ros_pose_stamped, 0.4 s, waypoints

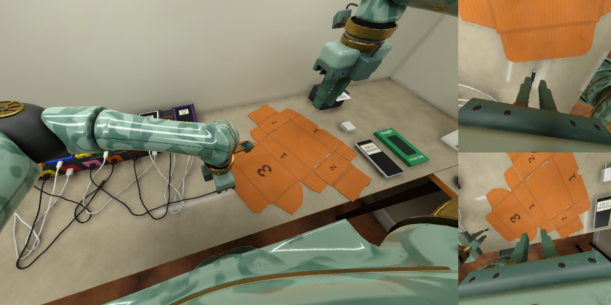R 408 -327 1032, 0 0 -100, 0 -100 0, 25. L 360 -49 822, 0 0 -100, -100 -5 0, 18. Base. Camera 175 -20 1268, 54 -16 -83, -28 -96 0
right_pose: {position: {x: 0.4078, y: -0.3268, z: 1.0321}, orientation: {x: 1.000, y: 0.000, z: -0.002, w: 0.000}}
right_gripper: {position: 0.0248}
left_pose: {position: {x: 0.3599, y: -0.0489, z: 0.8224}, orientation: {x: 0.724, y: -0.690, z: 0.000, w: 0.000}}
left_gripper: {position: 0.0178}
base: {forward: 0.0000, left: 0.0000, turn_left: 0.000}

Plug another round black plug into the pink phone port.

right_pose: {position: {x: 0.4079, y: -0.3269, z: 1.0319}, orientation: {x: 1.000, y: 0.000, z: -0.002, w: 0.000}}
left_pose: {position: {x: 0.3612, y: -0.0374, z: 0.7666}, orientation: {x: 0.732, y: -0.682, z: 0.003, w: -0.001}}
